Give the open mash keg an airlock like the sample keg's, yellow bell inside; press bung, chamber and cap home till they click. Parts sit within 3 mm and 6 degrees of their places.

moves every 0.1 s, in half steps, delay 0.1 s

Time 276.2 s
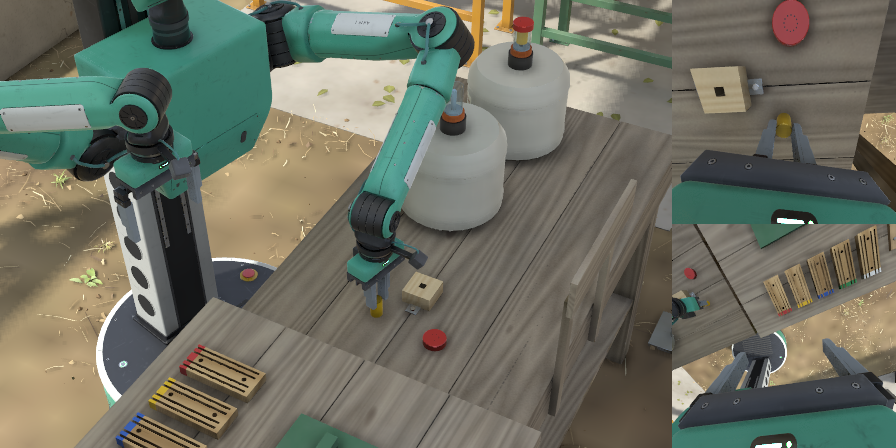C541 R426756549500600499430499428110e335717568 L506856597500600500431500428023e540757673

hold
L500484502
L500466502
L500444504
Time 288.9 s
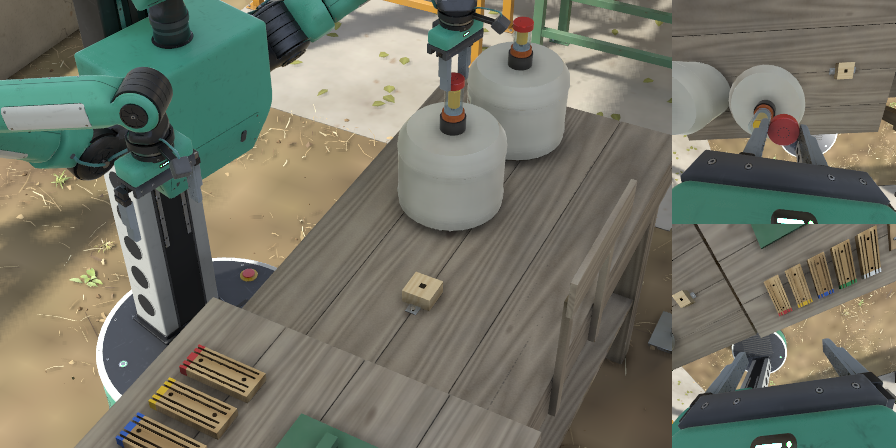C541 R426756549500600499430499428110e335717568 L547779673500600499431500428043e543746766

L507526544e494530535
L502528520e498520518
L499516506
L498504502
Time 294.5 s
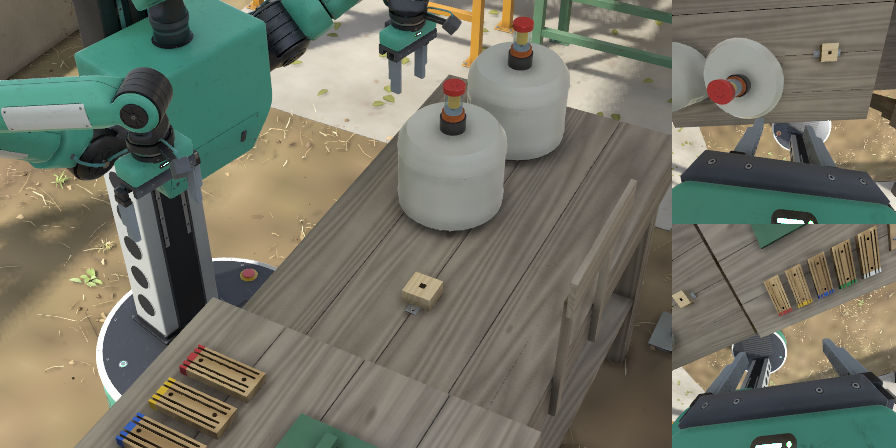C541 R426756549500600499430499428110e335716568 L524775663500600500431500428058e542734753

hold
hold
hold
hold
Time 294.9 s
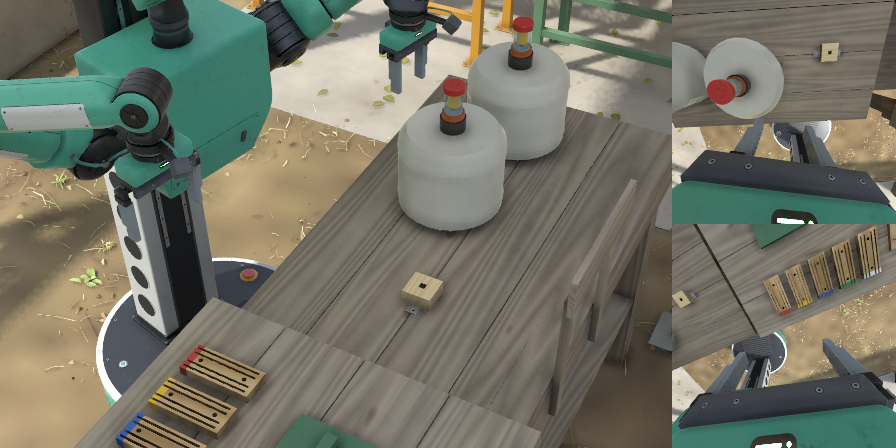C541 R426756549500600499430499428110e335716568 L524775663500600500431500428058e542734753

hold
hold
hold
hold
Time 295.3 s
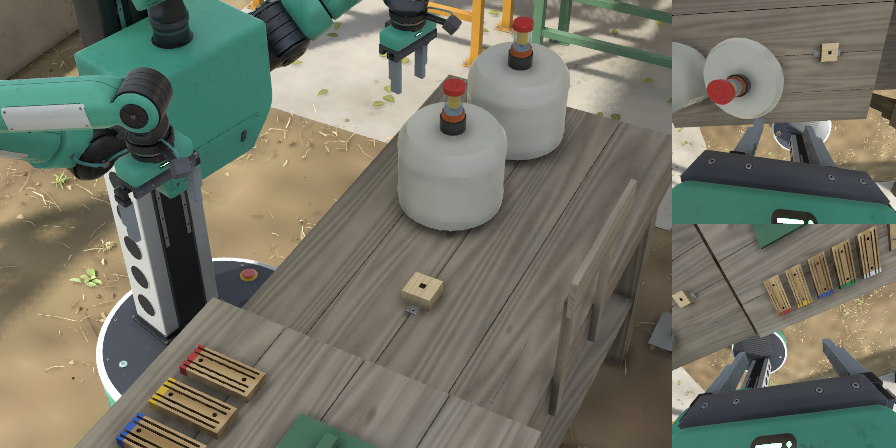C541 R426756549500600499430499428110e335716568 L524775663500600500431500428058e542734753

done
